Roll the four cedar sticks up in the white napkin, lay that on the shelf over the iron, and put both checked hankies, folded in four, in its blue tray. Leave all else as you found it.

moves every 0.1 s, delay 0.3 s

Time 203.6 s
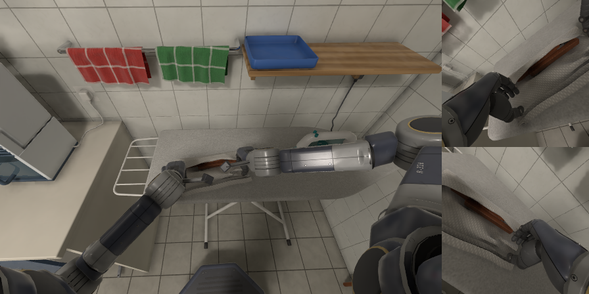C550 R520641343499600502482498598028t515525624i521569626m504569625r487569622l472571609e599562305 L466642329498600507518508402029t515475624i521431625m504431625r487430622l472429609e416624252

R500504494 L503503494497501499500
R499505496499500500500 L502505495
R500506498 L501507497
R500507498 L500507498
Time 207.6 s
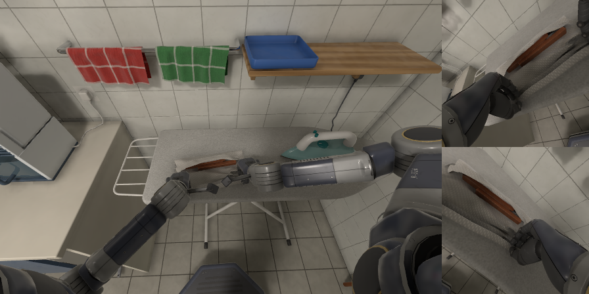C550 R521647335500600500480500598005t516539622i521559624m504561624r487562622l472565609e600567304 L469647321500600500519500402010t516464623i521439625m504439625r487437622l473435609e418626248

R500501499
Ri500501500
hold
Rt500504500i500497500m500496500r500495500l500495500 Lt500496500i500503500m500504500r500504500l500504500
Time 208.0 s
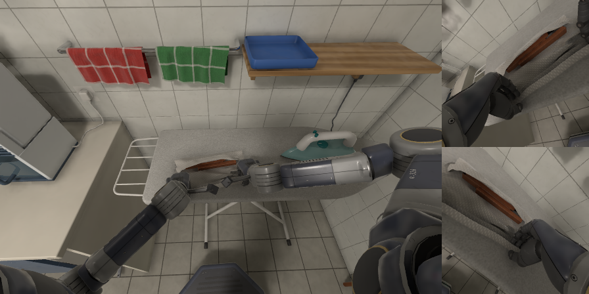C550 R521648335500600500480500598015t515532624i521561625m504562625r487562622l472565609e600568304 L469648321500600500519501402015t515468624i521438625m504438625r487437622l473435609e417626248

R500501500i500496500 L500502500t500495500i500504500m500505500r500505500l500505500
R500501501t500504500i500496500m500495500r500494500l501495500 L500502501i500505500m500505500r500505500l500505500
R499501501t500504500i500495500m500495500r500494500l501494500 L499502502t500494500i500505500m500505500r500505500l500505500
R499501501t500504500i500495500m500495500r500494500 L499503503t501493499i500505500m500505500r500505500l500505500
R500501502t501505500i500495500m500495500r500494500l500495500 L499503503t501493499i500505500m500505500r500506500l500505500
Rt501506500i500494500m500495500r500494500l500495500 L499503502t501492499i500505500m500505500r500506500l500505500
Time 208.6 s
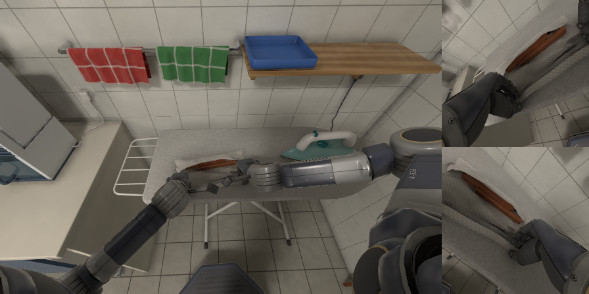C550 R521648335500600500481500598009t515534624i521559625m504558625r487557622l472560609e600568305 L469648322500600500519500402009t514466625i521442625m504442625r487442622l473440609e418626249

R500502501t500506500i500494500m500495500r500495500l500495500 L499503502i500506500m500505500r500506500l500505500
Rt500508500i500494499m500495500l500495500 Lt500493500i500506499m500505500r500505500l500505500
Rt500508499i500495498m500496500 Lt500492499
R500502500i500497499m500499500
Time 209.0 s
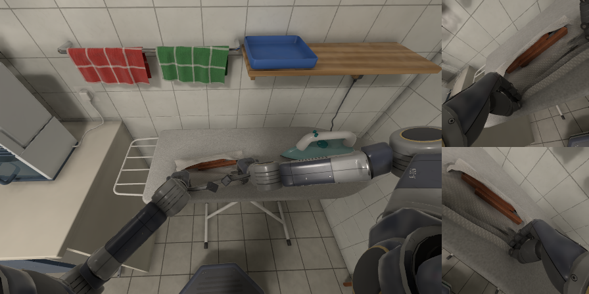C550 R521648336500600500480500598001t515537625i521553626m504552625r487550622l472553609e599567305 L469648323500600500519500402000t515462625i521447626m504448626r487448622l472446609e418626249

Rt502516494i499492497m501497498 Lt501485495i499507498m500504498
Rt503526488i498486494m501494496 Lt502475489i498512495m501507496
Rt504533484i498482492m501492495 Lt504468484i498517492m501510494
hold
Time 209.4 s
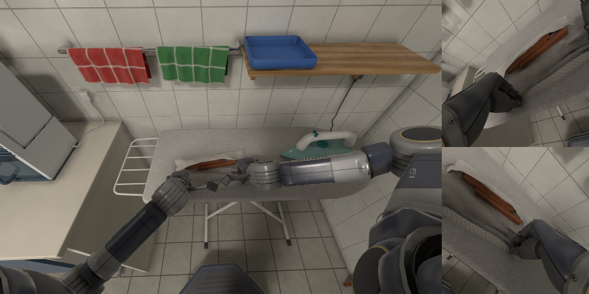C550 R520648336500600500480500598000t515539626i522550626m504548626r487547622l472549609e599567305 L469648323500600501519501402000t515461626i521450625m504451626r487453622l472451609e418626250

Lm501509495
Ri499483492 Lt505471486i499517492
hold
hold
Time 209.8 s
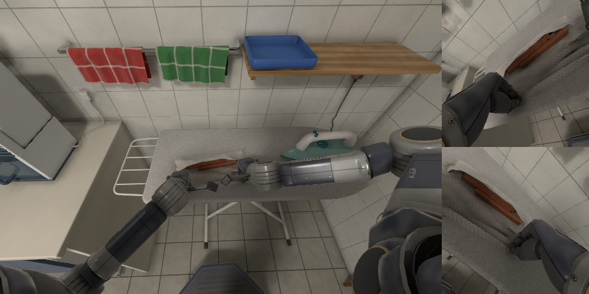C550 R520648336499600500480500598000t514541625i520549625m504548625r487547622l472548609e599567305 L469648323500600501519501402000t513457624i520451625m503452625r487453622l472451609e418626249

Rt504531485
hold
R501499500 L500500498
R501496500i497486493 L500496498
R501492500 L500493499
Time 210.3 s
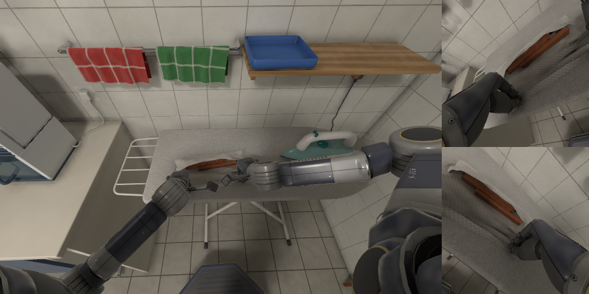C550 R520648336499600500480500598000t514541625i522547625m504549625r487547622l472548609e599568305 L469648323500600501519501402000t514457624i522451625m505451626r487453622l472451609e418626249

R500489499 L500490499
R500489498 L501489498
R500491498 L500491498
R500494499 L500494499
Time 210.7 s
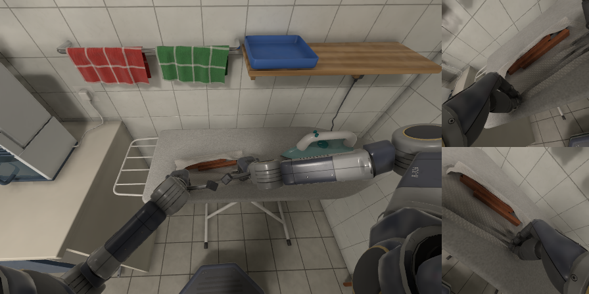C550 R521646336500600500480500598000t513545624i522547624m504550626r487547622l472548609e599566304 L469646323499600500519500402000t514456624i522450625m505452626r487453622l472451609e419626249

hold
Lt501499499i499501499m499499499r500496500l500496500
hold
Lt501496498m498499499
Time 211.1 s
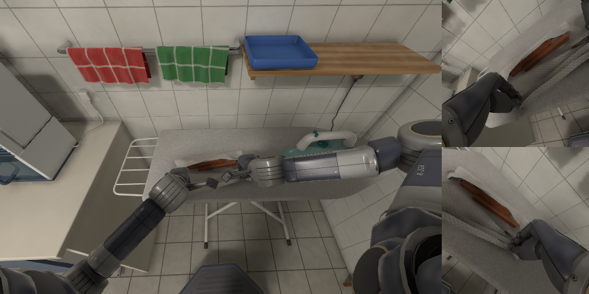C550 R521642336500600500480500598000t513545624i522547624m504550626r487547622l472548609e600563304 L469643322500600500519500402000t514456624i522450625m505452626r487453622l472451609e419626251

Lt501491496i500505498m499501499
Lt500496498i500503499m499500500
R499499499 Lt500501500i500499500m500497501r500497500l500497500
R499497500 Lt500510501i501491501m499490501r500489500l499493500
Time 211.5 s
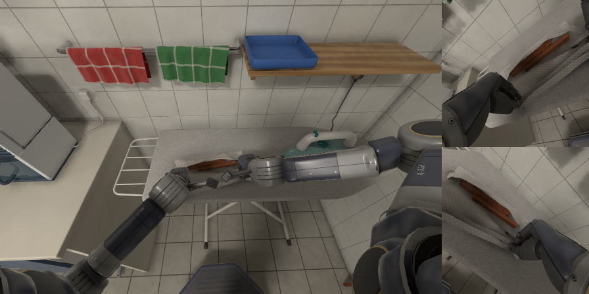C550 R521643336500600500480500598000t513545624i522547624m504550626r487547622l472548609e600563304 L469643322500600500519500402000t514457624i521448626m504450625r487450622l472447609e419626251

R500495500 L500500499500501500500t500518501i501482502m499481502r500485500l499486500
R500495500 Lt501518500i500482500m501487499l500487500
R500495500 L500500498500501500500i499490499m501490499r500490500l500490500
R500494500 L500500498500502500500l501493500
R500494500 Ll501496500
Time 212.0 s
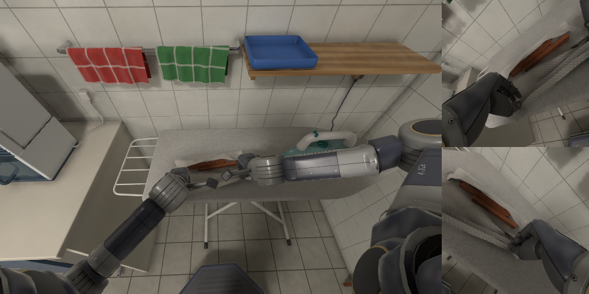C550 R521641336500600500480500598000t513545624i522547624m504550626r487547622l472548609e600562304 L469643322500600500519500402010t514465624i523440627m503440626r487440622l471440609e419626251

R500495500 L500500498500501500500t500500501
R499495500 Li499501500
R499495500 L500501499500501500500
hold
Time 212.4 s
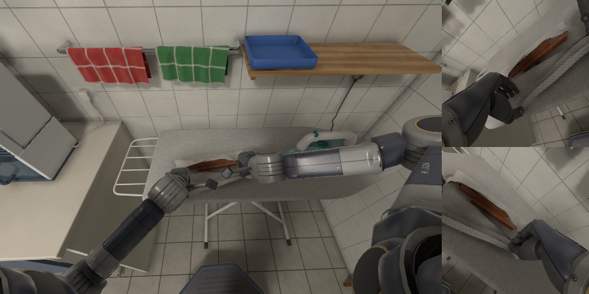C550 R521639336500600500480500598000t513545624i522547624m504550626r487547622l472548609e600561304 L469643322499600500517500401032t515477624i522430626m504430625r487430622l472428609e419626251

L500501499500501500500
L501502499
L500505499
L500508499
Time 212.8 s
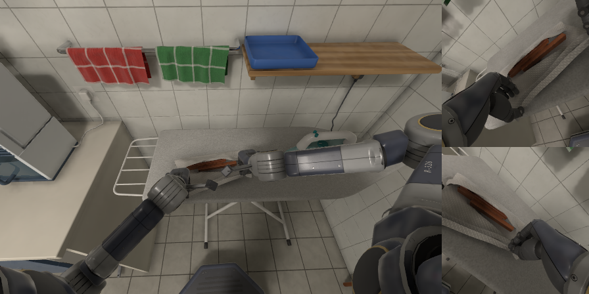C550 R521638337500600500481500598000t513545624i522547624m504550626r487547622l472548609e600559305 L469643322499600500516500401031t515476625i521431626m504430625r487430622l473428609e419626251

Rt506524488 L500509498
L500507498
L499505499
Rt502495502i499504501m500500499r500504500l500504500 L499504500
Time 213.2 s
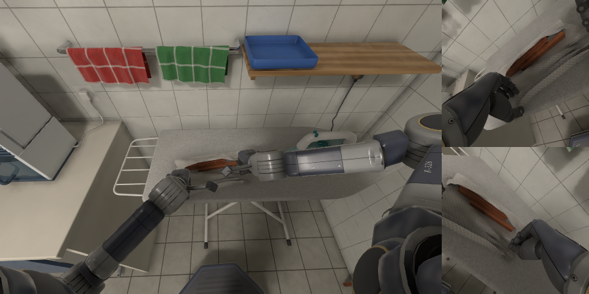C550 R520638337500600500480500598000t513548623i522547624m504550626r487547622l472548609e600559304 L469646322499600500515500401031t515476625i521431626m504430625r487430622l473428609e418626250

L499503499
Rt503504499i498498499m500498498
Rt503508497i499495498m500497498 Li501499499
Rt502503498i500497499m500498499l500501500 Lt500500499
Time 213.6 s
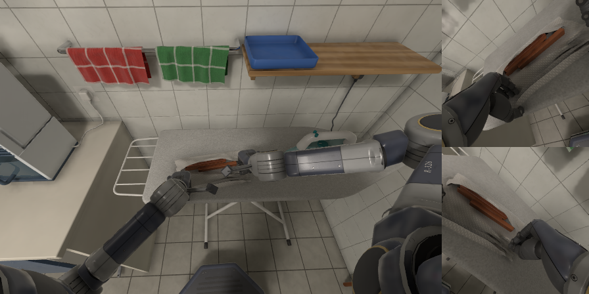C550 R520638337500600500480500598000t513547623i522548625m504551626r487548622l472549609e600559305 L470648322500600500515500401031t515476625i521431626m504430625r487430622l473428609e417626248

Rt502498500i500499500m500499500 Li500499500
R500499499
Rt501500500i500499500
Rt501500500
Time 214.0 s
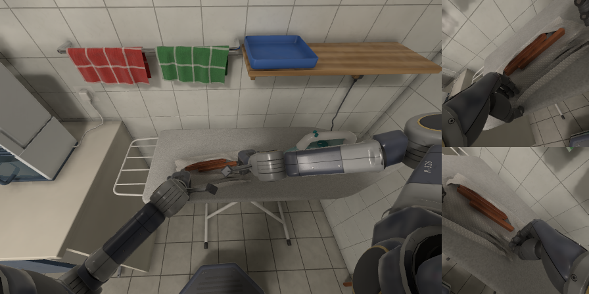C550 R520638337500600500480500598000t513546623i522551626m503552626r487551622l472553609e600559305 L469648322500600500515500401031t515476624i521430625m504430625r487430622l473428609e417626248

Rt501499500i501500500 Lt500500501
Rt501498500i500501500m500500499
Li500499501
Rt501500499
Rt501502499i500502500m500499499 Lt500501500
Ri501503501m500499500
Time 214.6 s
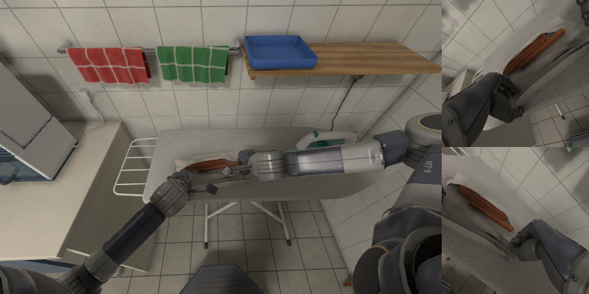C550 R521638337500600500480500598000t513544623i523550625m503551626r487551622l472553609e600559305 L469648322500600500515500401030t515476624i521431625m504430625r487430622l473428609e417626248

R500500499t501497501i502510503m500504501r500505500l500504500 Li500498500
R500501499500501500500t501486501i503516502m499513501r500508500l499508500
R500502498t501479501i502519501m499516500r500519501l499514500
R499503498500501500500i500512499m501514499r500514500l500515500
R499503499t501491500i499509499l501509500
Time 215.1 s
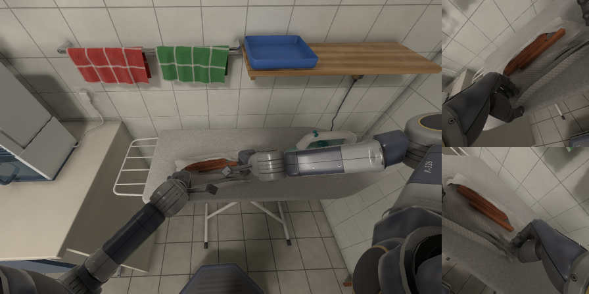C550 R521638337500600500480500598000t512543623i523551626m503552626r487552622l472554609e600559305 L469648322500600500515501401030t515476624i521431625m504430625r487430622l473428609e417626248

R500504499500501500500i498504499m501503500r500503499l501505500 Lt500501500
R500504499500502500500t501500500
R500504499 Lt499502500
R500505499i499500500
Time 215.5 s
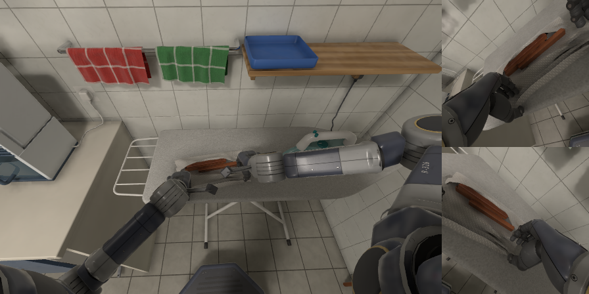C550 R521639337500600500482500598031t513523624i524569626m504569625r487568622l472570609e600561305 L469648322500600500515500401030t515476624i521431625m504430625r487430622l473428609e417626248

R500505499500501500500t501501501i499499500 Li500498501
R499505499 Li500497501
R499505499500501500500
R500506499 Lt501500500
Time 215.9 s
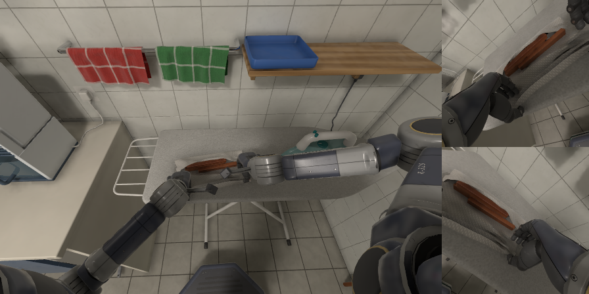C550 R521641336500600500484500599032t514523624i522571626m504570626r487570622l472572609e599562305 L469648322500600500515500401031t515476624i521431625m504430625r487430622l473428609e417626248

R500508499 Lt500499500
R500508499
R500507499 Lt500499500
R500506499 Li500496500
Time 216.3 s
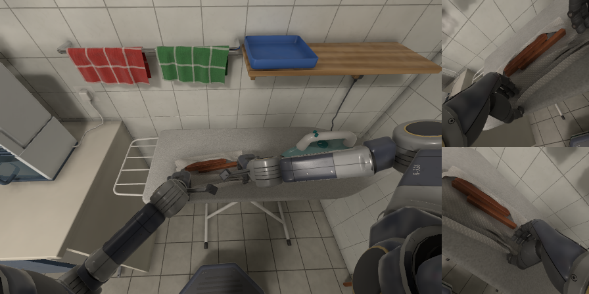C550 R521644336500600500485500599031t515524625i521570626m504570626r487570622l472572609e599565305 L469648322500600501515501401032t515477624i521431625m504430625r487430622l473428609e417626248

R499505499
R499503500
R499502500
R500502499
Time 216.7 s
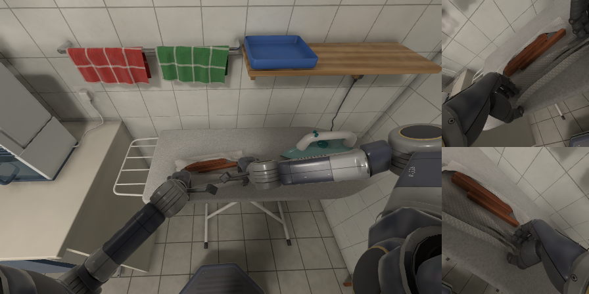C550 R521647336500600500485500599031t515524625i521570626m504570626r487570622l472572609e598567305 L469648322500600501515501401031t515476624i521431625m504430625r487430622l473428609e417626248

Rm501500500
hold
Li501498501
Li501499501
hold
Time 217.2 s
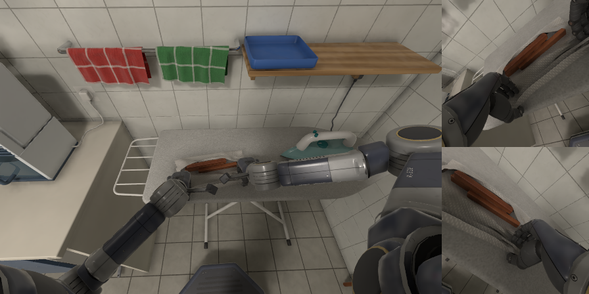C550 R521648337499600500485500599030t515524625i521569626m504569625r487570622l472572609e598568306 L469648322500600500515500401031t515476624i521429625m504430625r487430622l473428609e417626248

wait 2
R500502500t500506500i500494500m500495500r500495500l500495500 L500502501t500495500i500505500m500504500r500506500l500505500
R499502502 L500502502
R499502502t500507500i500494500m500495500r500495500l500495500 L500502502i499506500m500505500r500506500l500505500
R500502502t500506500i500493500m500495500r500495500l500494500 L500502502t500496500i500506500m500505500r500506500l500505500
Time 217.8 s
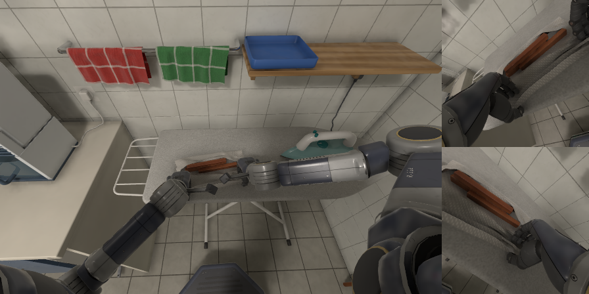C550 R521648337499600500485500599030t515524625i521569626m504569625r487570622l472572609e598568306 L469648322500600501515501401031t515476624i522430626m504430625r487430622l473428609e417626248

R500502503t501507499i500493499m499495500r500495500l500494500 L500502502t500496500i500506500r500506500l500505500
R500502503t501508499i500493499m499495500r500495500l500494500 L500503502t500496500i500506500m500505500r500506500l500505500
R500502502t500507499i500493499m500495500r500495500l500494500 L500503501t500496500i500506500m500505500r500506500l500505500
R500502503m500495500r500495500l500494500e499503500 L500503501499501500500t500496500i500506500m500505500r500506500l500506500
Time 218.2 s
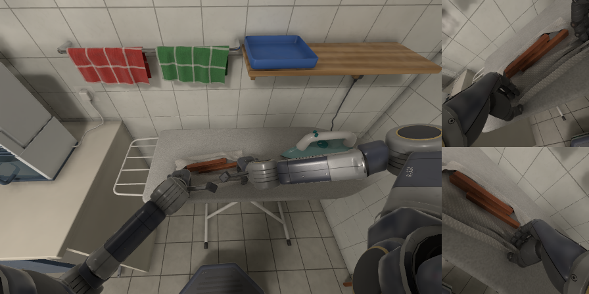C550 R520648338499600500485500599020t514528625i521563626m505563625r487564622l472565610e598567306 L469648324500600501515501401020t515471624i521436626m504436625r487437622l472434609e418626249

R500502503t500506500i500496500m500495500r500495500l501494500e499503500 L500503502t500496500i500507499m500505500r500506499l500506500
R500502503t500506500i500496501m500495500r500495500l501494500e499503500 L500503501t500495500i500507499m500505500r500506499l500506500
R500502504t501507499i500496500m500495500r500495500l500494500e498502501 L500503501t500495500i500507499m500505500r500506500l500506500
Rt501509499i500494499m500494500r500494500e498502501 L500503501t500495500i500501500m500505500l501506500
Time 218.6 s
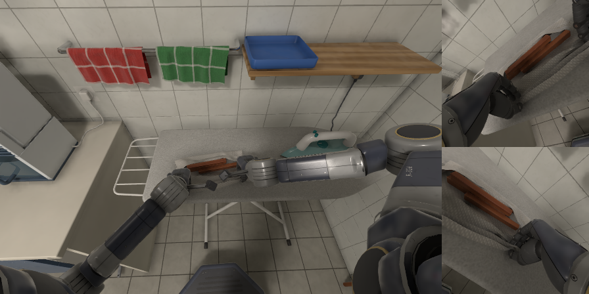C550 R520648339499600499485500599007t515534625i521555625m504557625r487557622l472557610e597567306 L469648325500600501515501401009t515466624i521442626m504442625r487445622l472441609e418626250

R501502502t501509499i500494498m500494500r500494500 Lt500494500m500505500
Rt500509499 Lt500493500m500505500
Rt501515495i499492497m501496498 L500503501t500492500m500504500
Rt503526490i498486494m501494496 Li500502500m501501500
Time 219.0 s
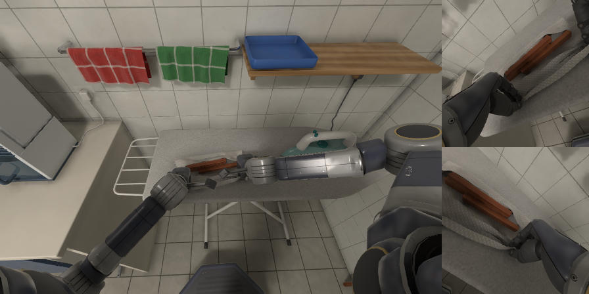C550 R520648340499600499485501599000t515536625i521550625m504551626r487551622l472550610e597567307 L469648326500600500514500401000t515462625i521448626m504448625r487452622l472449610e418626251

Rt504534484i497481492m501491495 Lt502484494i499509497m501505497
Lt503472489i498516494m501508496
R500502500m501491495 Lt504466484i498517492m501511494
Li499517493m501510495
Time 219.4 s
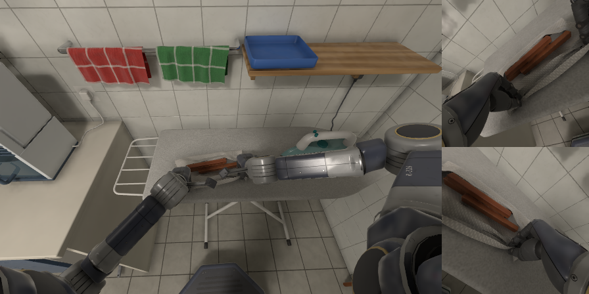C550 R520648341499600500485500599000t515538626i524550626m504549626r487547622l472549610e597567307 L469648327500600500514500401000t514460626i521447626m504451626r487453622l473451609e418626252

hold
Lt505471486
hold
hold
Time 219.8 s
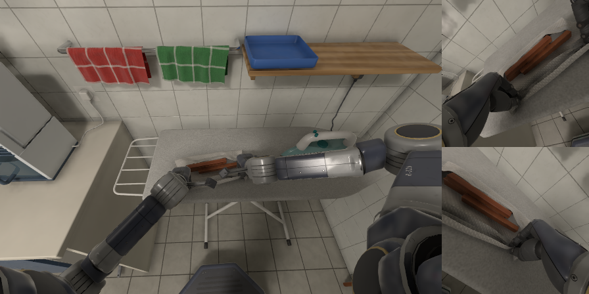C550 R520648341499600500485500599000t514539625i521550626m503549626r487547622l472549610e597567307 L469648327500600500514500401000t513454624i522449626m503454625r487453622l473451609e418626251

R501499500 L499500500
R501495500 L499496500
R500490500 L499491501
R499487499 L499487501
R500486499 L499486500
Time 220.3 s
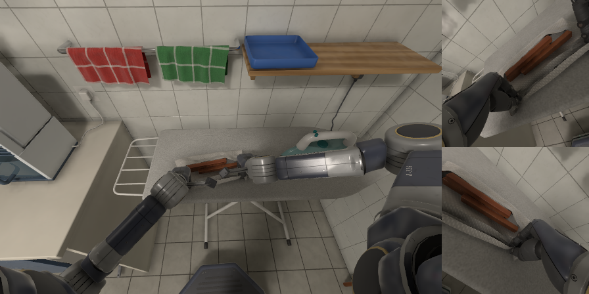C550 R520647341500600500485500599000t514539625i521550626m503549626r487547622l472549610e597567306 L469647327500600500514500401000t512453624i521450626m503455624r487453622l473451609e418626251

R500486499 L499486500
R500488499 L500488501
R500490500 L500490501t502504501i500500499m501495501r500496500l500496500
R500493500 L500493500
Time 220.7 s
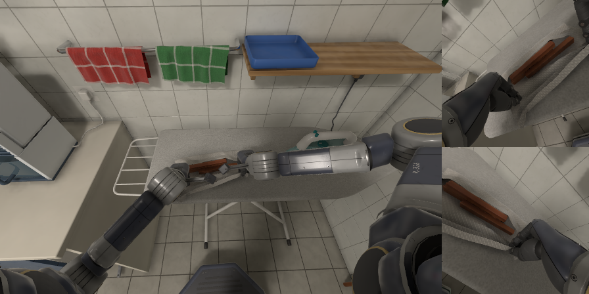C550 R520642341499600500485500599000t513539625i521550626m503549626r487547622l472549610e598563306 L468642327500600500514500401000t513453624i521450626m503455624r487453622l473451609e418625254

Lt502503500
Lm500496501
Li501499500m500499500
Lt501497499
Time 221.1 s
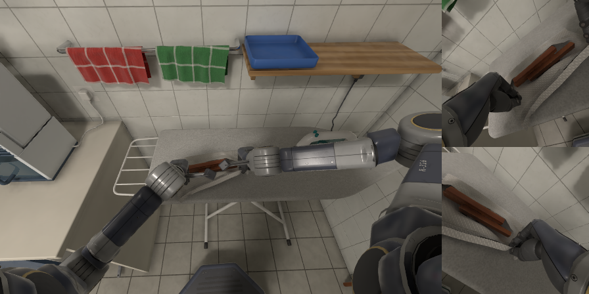C550 R520638341500600500485500599000t513540625i521550626m503549626r487547622l472549610e598560306 L469638328500600500514500401000t514458625i521450626m504452625r487450622l473447609e418624258

hold
hold
hold
hold
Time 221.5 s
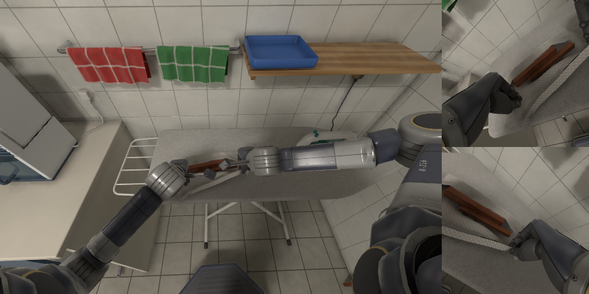C550 R520638341499600500485500599000t513540625i521550626m503549626r487547622l472549610e598560306 L469638328500600500514500401000t513460625i522452625m504449625r487449622l473447609e418624258

hold
hold
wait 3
Li500497501
hold
